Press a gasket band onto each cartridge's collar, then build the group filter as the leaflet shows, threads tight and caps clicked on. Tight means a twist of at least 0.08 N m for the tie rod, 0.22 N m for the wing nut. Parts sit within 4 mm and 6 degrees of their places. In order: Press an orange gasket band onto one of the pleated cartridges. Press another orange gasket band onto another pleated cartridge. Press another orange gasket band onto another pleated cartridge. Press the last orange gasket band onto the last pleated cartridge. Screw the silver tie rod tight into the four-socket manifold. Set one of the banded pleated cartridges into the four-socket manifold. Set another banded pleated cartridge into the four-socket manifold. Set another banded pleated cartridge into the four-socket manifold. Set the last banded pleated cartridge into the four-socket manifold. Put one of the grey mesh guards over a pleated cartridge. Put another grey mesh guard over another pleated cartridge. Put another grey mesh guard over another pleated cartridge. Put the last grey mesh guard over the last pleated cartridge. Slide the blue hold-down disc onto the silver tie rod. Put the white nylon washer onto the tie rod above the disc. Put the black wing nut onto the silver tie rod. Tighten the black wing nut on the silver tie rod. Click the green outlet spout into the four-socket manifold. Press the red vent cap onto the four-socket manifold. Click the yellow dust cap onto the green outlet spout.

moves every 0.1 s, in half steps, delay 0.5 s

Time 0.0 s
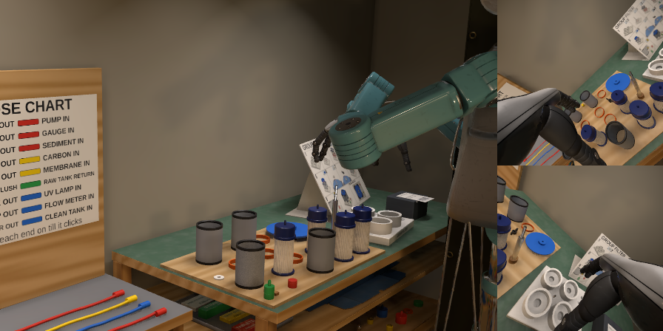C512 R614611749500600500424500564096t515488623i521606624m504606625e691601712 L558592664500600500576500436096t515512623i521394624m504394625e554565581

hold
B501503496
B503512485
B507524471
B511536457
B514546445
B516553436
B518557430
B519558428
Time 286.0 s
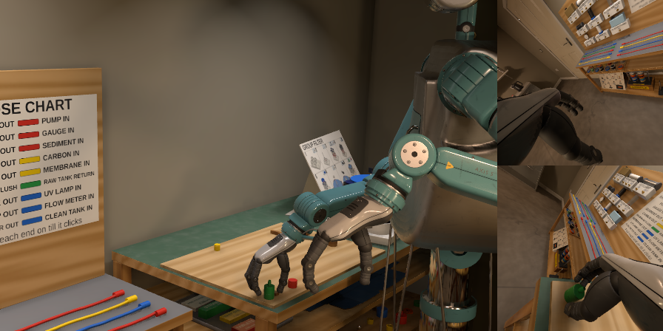C512 R514665621500600500402500478040t515519625i524575625m506575626e597603666 L535604486500600500594500534077t515499624i524407626m507407626e628569481

Rt502517494i498495498m500493497
Rt503527489i498489496m500488494
Rt503528489i498487496m499487494
Ri498485495m499486493
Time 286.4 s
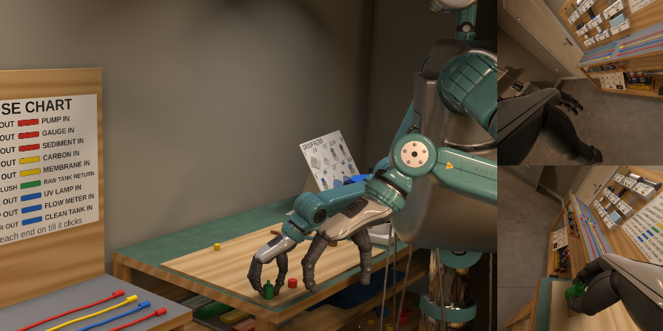C512 R514665621500600500402500478021t515529625i524566625m506565626e597603666 L535604486500600500594500534077t515499624i524407626m507407626e628569481

hold
Rm500486494
Rt502527489
hold
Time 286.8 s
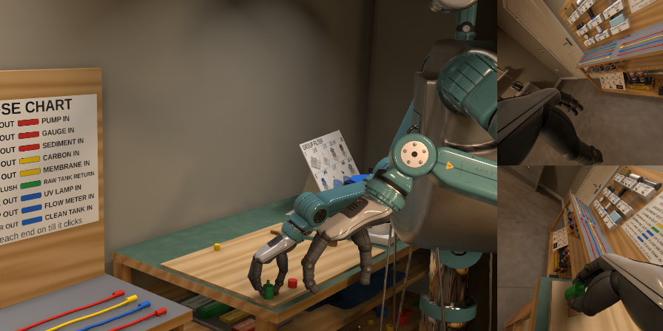C512 R514665621500600500402500478018t516532624i524565625m506563626e597603666 L535604486500600500594500534077t515499624i524407626m507407626e628569481

R500490502500502500500
R499470504500506500500
R503460522499514496500
R509466549501526494500
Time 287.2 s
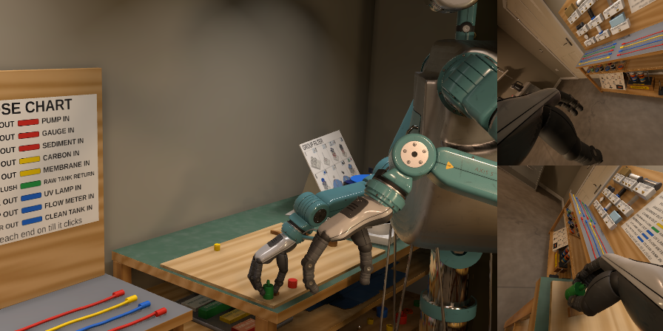C512 R514665621500600500402500478017t516532624i524565625m506563625e597603666 L535604486500600500594500534077t515499624i524407626m507407626e628569481

R517472576500536490500e515498540
R519472596499544488500e514494556
R521470606499548488500e519494549
R524470607499550488500e525498538
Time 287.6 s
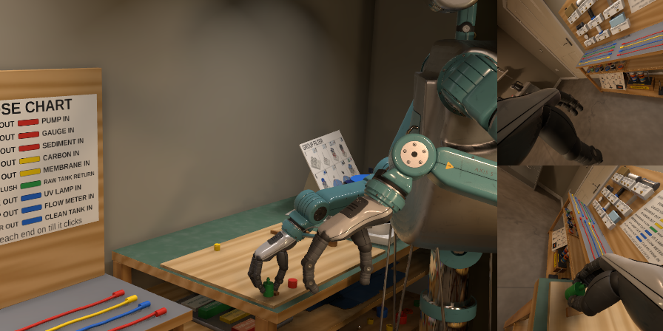C512 R514662621500600500402500480017t516532624i524565625m506563625e598603667 L535604486500600500594500534077t515499624i524407626m507407626e628569481

R525470607499550488500
R528468609499550486500
R530468608499550486500
R532466608499550488500t501526489
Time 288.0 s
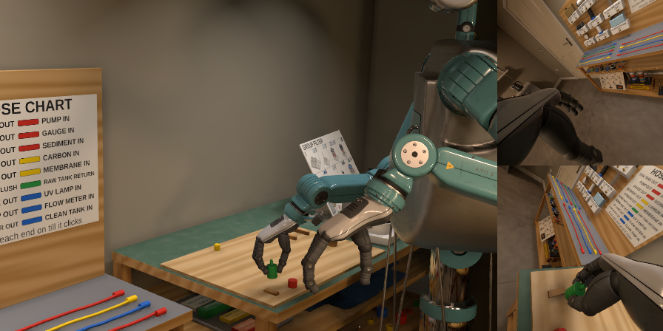C512 R517655635506600499400506504017t516532624i524565625m506563625e601603674 L535604486500600500594500534077t515499624i524407626m507407626e628569481

R534466607499542488500
R533466605497526486500
R535466605495512487500
R537464604493504487500e522470565
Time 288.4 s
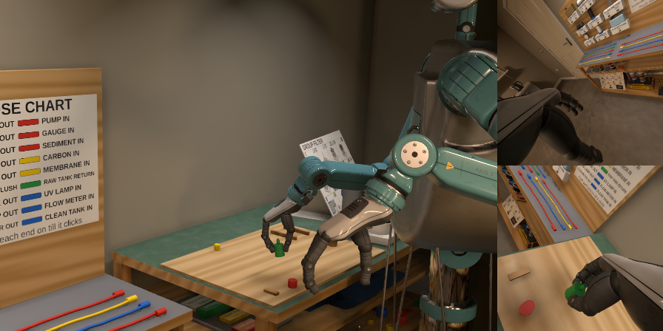C512 R523649658513599494409515538017t516532624i524565625m506563625e606603681 L535604486500600500594500534077t515499624i524407626m507407626e628569481

R539462604491500488500
R541462602492498490500
R543464601492498490500
R544462599492498490500
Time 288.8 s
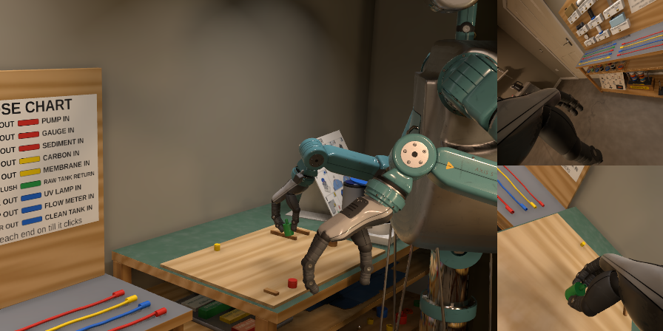C512 R530642680519597487425523562017t515532624i524565625m506563625e610601688 L535604486500600500594500534077t515499624i524407626m507407626e628569481

R544460599491500488500
R546462598491500488500
R546462598492498490500
R546460598492498490500
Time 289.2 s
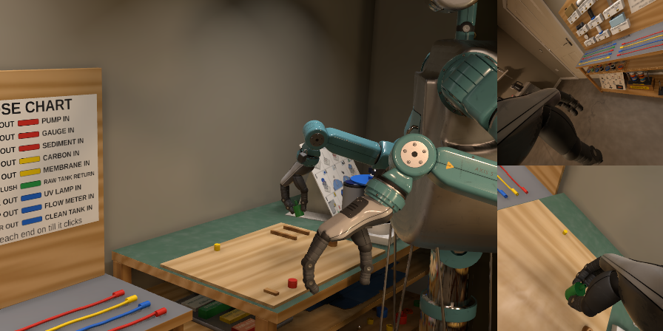C512 R538634701527594481428533561017t515532624i524565625m506563625e615594701 L535604486500600500594500534077t515499624i524407626m507407626e628569481

R548460598491500488500
R550460596491500488500
R552460595494500489500
R553460593494498489500
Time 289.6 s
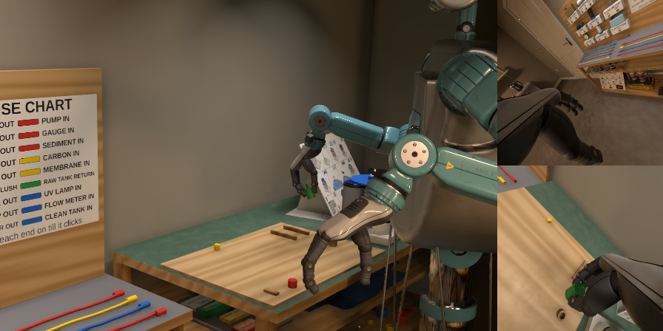C512 R548626721534591475431542558017t515532624i524565625m506563625e619586711 L535604486500600500594500534077t515499624i524407626m507407626e628569481

R559462592492498490500
R562464589492498490500
R567462584494500493500
R574462578500502498500
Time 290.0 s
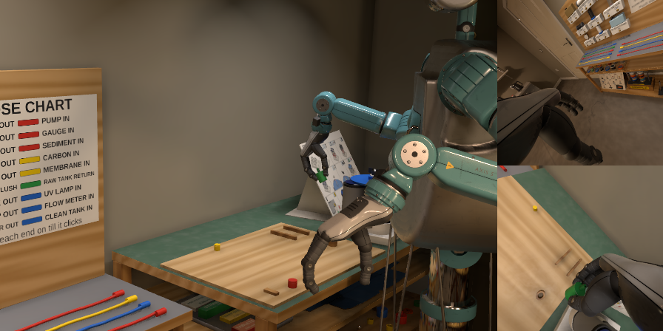C512 R557619739541586470434550555017t515532624i524565625m506563625e622577720 L535604486500600500594500534077t515499624i524407626m507407626e628569481

R583464572507502505500
R590466566512504510500
R598470554513504513500
R603474541514504515500
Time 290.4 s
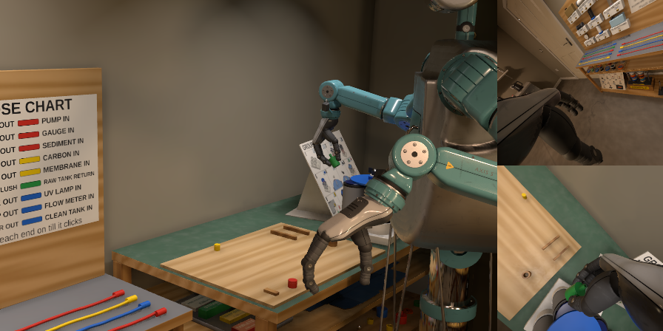C512 R571609761548580465437560550017t515532624i524565625m506563625e622566726 L535604486500600500594500534077t515499624i524407626m507407626e628569481

R609478529516504515500
R613480522515506513500
R614494516513506513500
R607516513513504513500t501525490
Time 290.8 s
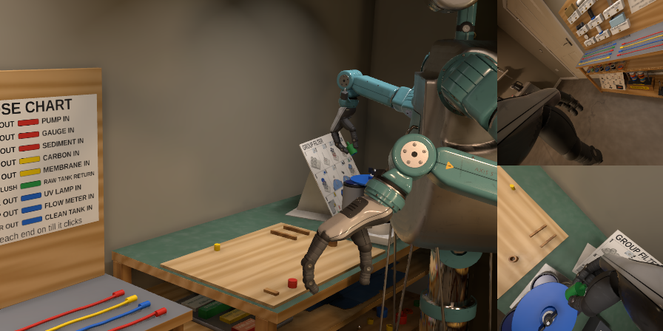C512 R585603774546582465437558552017t515532624i524565625m506563625e629560729 L534604486500600500594500534077t515499624i524407626m507407626e628569481

R587548512513504513500
R559582508513504512500
R533604503513504513500
R514612499514506515500
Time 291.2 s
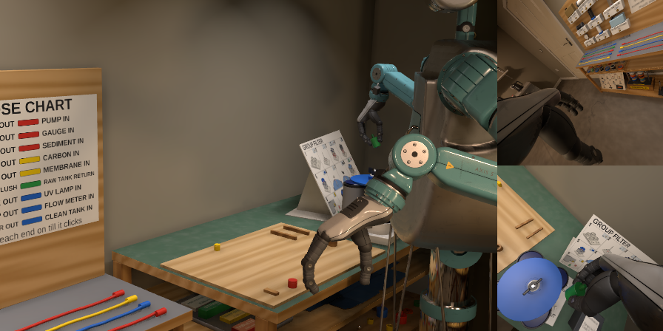C512 R607597783535590473433544560017t515532624i524565625m506563625e642565724 L535604486500600500594500534077t515499624i524407626m507407626e628569481

R503614497516506515500
R502616498516504515500
R502616498514504515500
R502614498514504515500
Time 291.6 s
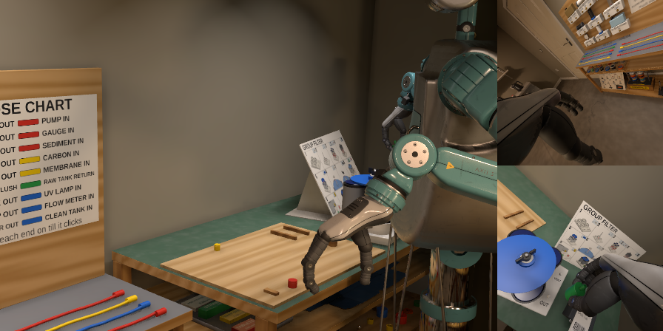C512 R628606786523596481431529566017t515532624i524565625m506563625e650573715 L535604486500600500594500534077t515499624i524407626m507407626e628569481

R501600496513504513500
R502578498510504510500
R500548498508504507500
R500522500
